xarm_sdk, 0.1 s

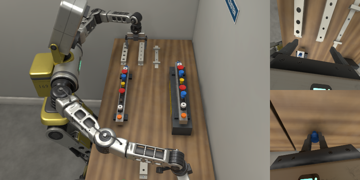R 587 -519 26, 29 4 -96, -14 99 0, 23. L 422 360 132, 0 0 -100, 99 -12 0, 110. Base. Camera 354 -1013 1113, 3 70 -71, 100 -5 -2
right.set_servo_cartesian([586.6, -518.5, 26.4, -179.8, 17.1, -171.6])
right.set_gripper_position(181)
left.set_servo_cartesian([422.2, 360.3, 132.0, -179.9, 0.1, 83.2])
left.set_gripper_position(850)
base.move(0.0, 0.0, 0.0)

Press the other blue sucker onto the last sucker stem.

right.set_servo_cartesian([576.6, -503.3, 43.8, -179.8, 17.0, -169.9])
right.set_gripper_position(146)
left.set_servo_cartesian([422.3, 360.2, 132.4, -179.9, 0.2, 83.2])
